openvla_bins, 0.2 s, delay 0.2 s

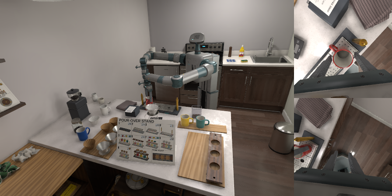R -17 -186 1998, 10 89 45, 9 -45 89, 44. L 22 11 1806, 10 89 44, -41 -37 83, 94. Base. Camera 923, -10 -89 -45

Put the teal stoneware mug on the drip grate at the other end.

128 128 128 128 128 128 88 131 110 114 127 122 125 188 128 128 128
